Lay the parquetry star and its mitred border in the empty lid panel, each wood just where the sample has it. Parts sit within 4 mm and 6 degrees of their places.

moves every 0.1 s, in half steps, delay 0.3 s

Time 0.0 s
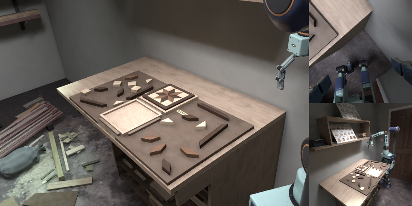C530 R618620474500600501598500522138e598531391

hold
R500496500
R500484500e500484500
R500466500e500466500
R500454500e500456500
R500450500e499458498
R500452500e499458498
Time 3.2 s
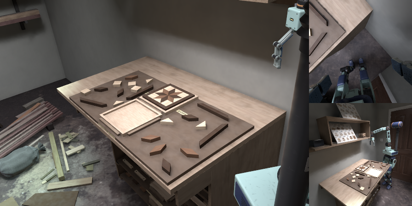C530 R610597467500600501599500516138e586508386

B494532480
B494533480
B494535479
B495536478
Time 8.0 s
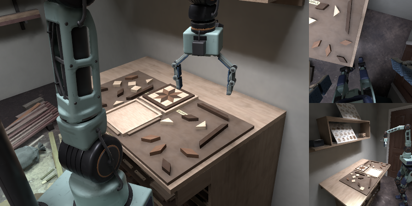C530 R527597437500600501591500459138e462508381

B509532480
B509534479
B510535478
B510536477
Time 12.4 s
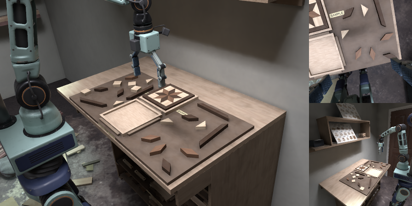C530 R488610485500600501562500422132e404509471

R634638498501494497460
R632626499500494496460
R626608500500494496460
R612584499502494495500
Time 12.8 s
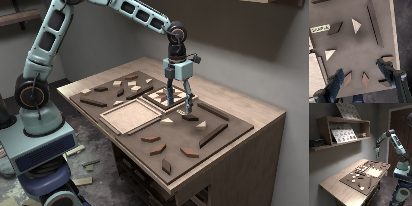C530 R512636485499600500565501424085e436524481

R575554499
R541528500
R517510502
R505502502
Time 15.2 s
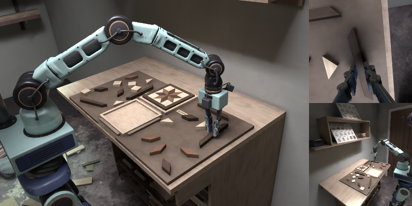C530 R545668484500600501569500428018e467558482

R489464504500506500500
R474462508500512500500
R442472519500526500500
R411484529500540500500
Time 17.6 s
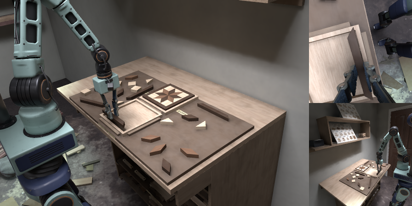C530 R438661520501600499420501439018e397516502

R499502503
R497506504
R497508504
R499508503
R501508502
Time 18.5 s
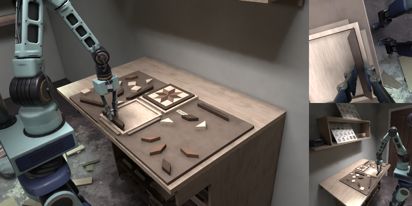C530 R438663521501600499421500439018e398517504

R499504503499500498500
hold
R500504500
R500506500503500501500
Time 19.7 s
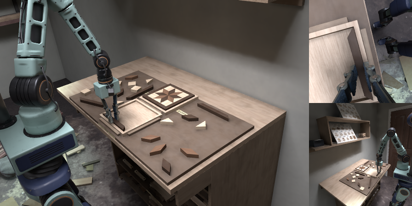C530 R438667521500600500420500439018e401518506

hold
hold
hold
R500490500
R499480503
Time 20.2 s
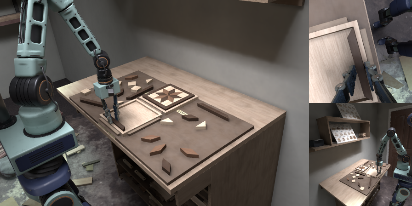C530 R438667521500600500420500439025e401519506

R488474516500496500500
R476474534498492501505
R462482558499488498500
R448490580499486498500
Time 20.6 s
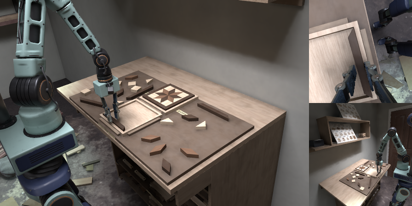C530 R437664522500600500421500439024e399517505

R438498590500482500500
R437500593501482502500
R436500591501482502500
R438500590500482500500
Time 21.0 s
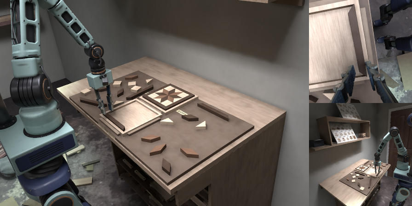C530 R428661535501600499427500432029e391517505

R436504591500480500500
R438506590503482501500
R442508585503484501500
R450510574501486502500
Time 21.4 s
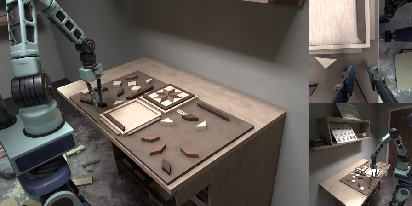C530 R414661555501600499437500422029e383521512

R463510553501488502500
R482506529
R493502508
R498502501
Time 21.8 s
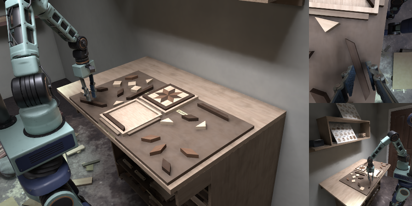C530 R402663572501600499447499415029e376527520

hold
hold
hold
R500500500500498500500
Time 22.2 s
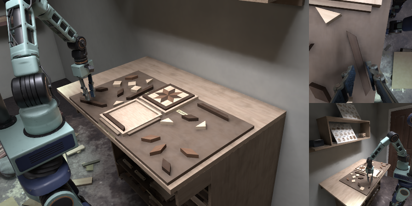C530 R401663575501600499448500415029e375528522

R500500500500488500500
R500498500500478500500
R500498500500464500500
R498500501500452500500
R499500503500446500500
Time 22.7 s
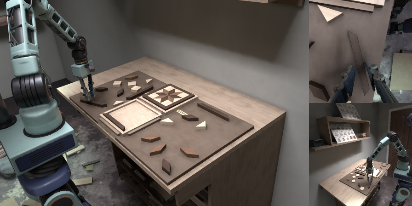C530 R401663575500600500453500412029e376528522

R499500503500442500500
R498500501500442500500e513498499
R498500501500442500500
R498500501498444501500
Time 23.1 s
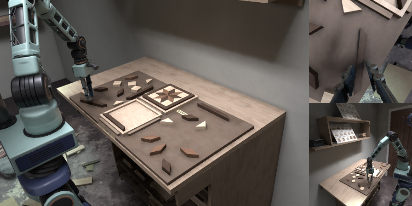C530 R401663575501600500488500401029e379527521

R498500501498444501500
R498500501500442500500
R498500501500442500500
R498500501501442502500
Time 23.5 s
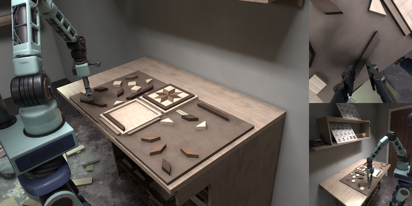C530 R400663575501600500531500405029e382527521

R497500502501442502500
R498500501500442500500
R498500501498444501500
R498500501498444501500
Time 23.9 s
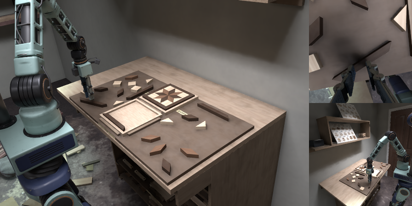C530 R400663575500600501569500427029e386526520

R498502501500444500500
R497500502500442500500
R498500501500442500500
R498500501500444500500
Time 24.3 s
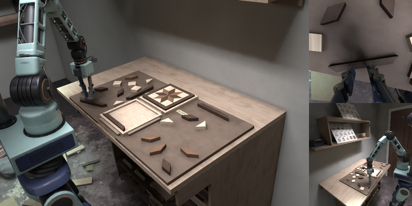C530 R399663576500600501593500463029e391526520

R497500499500444500500
R498500501498442501500
R498500501498442501500
R498502501500442500500
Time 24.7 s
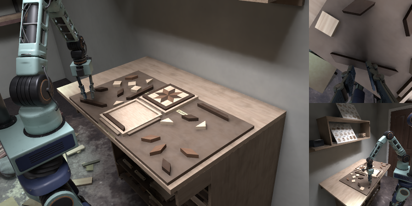C530 R399663576500600501600500506029e394526520

R498500501501444502500
R498500501501444502500
R499500503500444500500e512502500
R497502502500446500500
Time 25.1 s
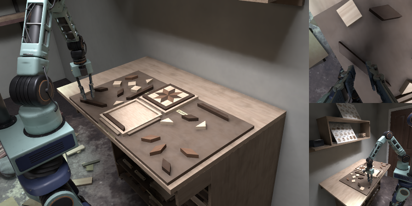C530 R398663576500600500588500548029e399526519

R497502502500452500500
R500500500500468500500
R500500500500484500500
R500500500500494500500
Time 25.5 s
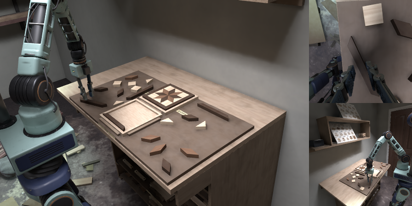C530 R398663577499600501561500579029e402527519

hold
hold
R498508501
R499518503
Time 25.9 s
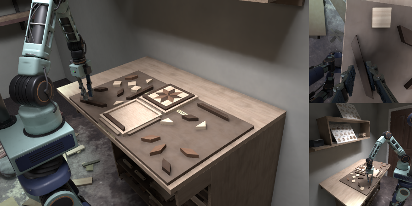C530 R398663577499600500551500586029e404527519

R499522503
R499520503500502500500
R498514501
R500508500
hold
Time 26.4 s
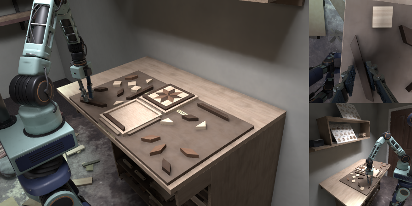C530 R398666577499600500552500586029e404529521

R500502500500500500481
hold
hold
hold
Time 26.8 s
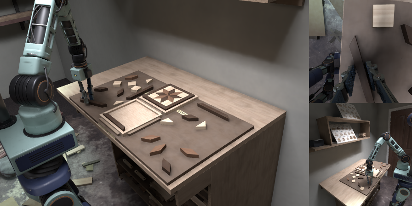C530 R398668577499600500552500585029e404530523

hold
hold
R500496500
R500484500
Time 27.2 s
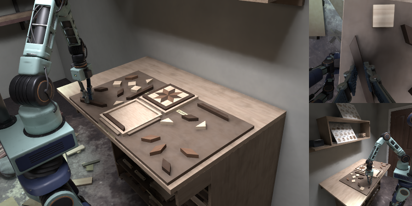C530 R397669577499600500552500585019e404530523

R500472500
R503464498500504500500
R510462494500512500500
R523470487500528500500
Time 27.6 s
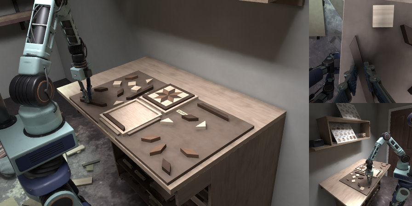C530 R397667577499600500552500585018e404529522

R535484480500542500500
R542496476500550500500
R544498475498554501500
R545498475497556499500
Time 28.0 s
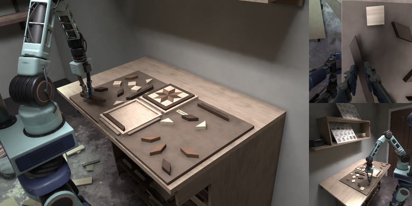C530 R400660576500600501561500579018e403525517

R544500473499558498500
R545500475501558497500
R545500475500556500500
R545500475500554500500
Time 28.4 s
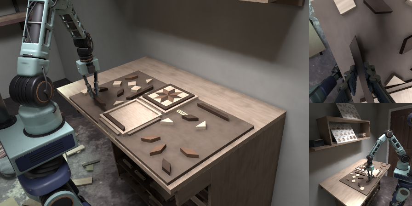C530 R409659571499600500587501549018e404523513

R545500475499556498500
R545500475499556498500
R544500475499556498500
R545500475500556500500
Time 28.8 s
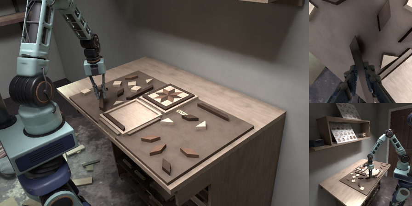C530 R419659565500600501600500509018e405522511

R545498475500556500500
R545500475500556500500
R544504475499554498500
R542506476499552498500
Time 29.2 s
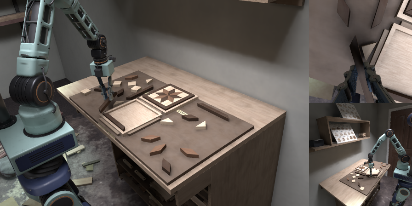C530 R429659559500600500594500466018e406521510

R537506479501546497500
R524504486502530499500
R514504492500516500500
hold
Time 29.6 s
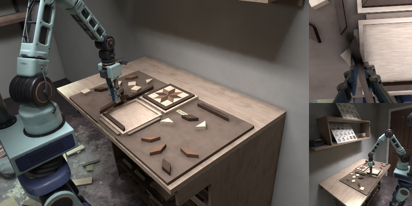C530 R438660554500600500572500431018e407521509

hold
R498500501500500500500
hold
hold
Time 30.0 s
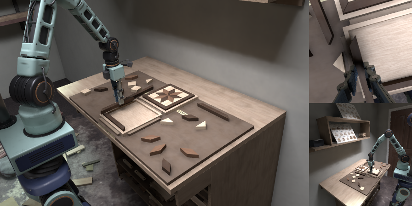C530 R442661552500600501560500420018e408522510

R502504499
R502506499500502500500
R502508499
R499508498
R501506497
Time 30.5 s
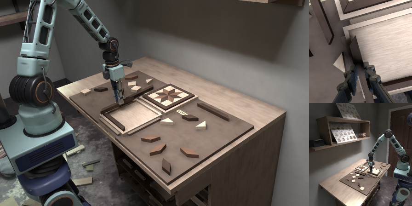C530 R442661552501600501560500420018e408522510

R502506495502500499500
R502510495503500496500
R500510496
R500508496503498496500
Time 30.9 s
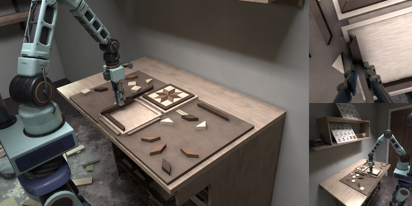C530 R443662552500600500560500420018e409523511

hold
R499506498500500500500
R500510500
R500512500
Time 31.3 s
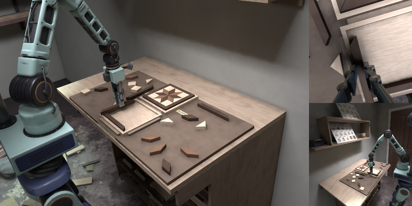C530 R443664551501600501560500420018e409523511

R498514501500500500500
R498514501
R500500500
hold
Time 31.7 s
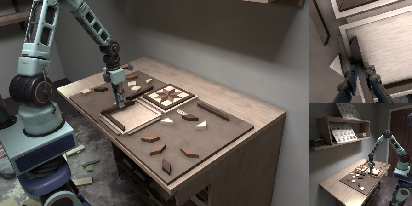C530 R443665551500600500560500420018e410524512

hold
hold
hold
hold
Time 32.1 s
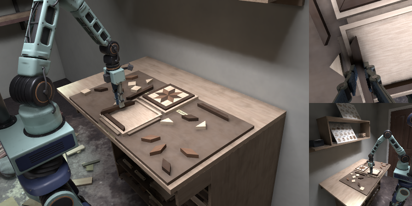C530 R443665551501600500560500420018e410524512

hold
R500506500
R500510500
R500514500
R501500502
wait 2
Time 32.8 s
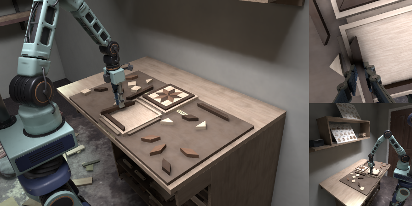C530 R442665551501600500560500420018e410524512

hold
hold
hold
hold
